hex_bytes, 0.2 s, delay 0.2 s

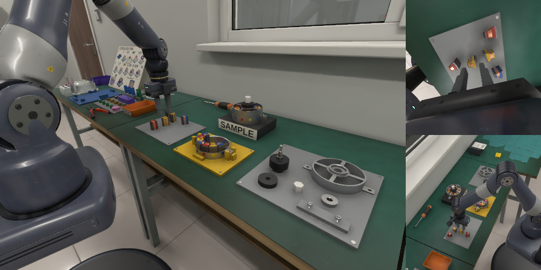R -165 276 762, 0 100 0, 71 0 70, 30. Base. Camera 343, -2 45 89, 100 6 0

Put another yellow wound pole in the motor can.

7F47FD85C800800800BAE800800800
